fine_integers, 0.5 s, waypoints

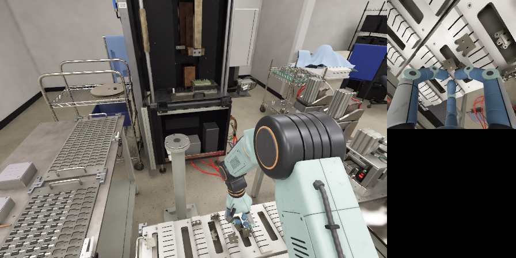R 424 -73 856, -23 -20 -95, 91 31 -29, 13, tips 0 -15 132, 13 7 133, -13 7 133. Base. Camera 60 193 1550, 82 -16 -54, -19 -98 0
42359,-7262,85617,-17461,-24746,4562,1340,0,-1482,13246,1294,706,13258,-1253,739,13268,0,0,0

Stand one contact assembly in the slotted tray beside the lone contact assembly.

42864,-9128,84183,-8922,-28467,5858,1398,0,-1514,13290,1333,718,13280,-1310,761,13299,-3,0,0
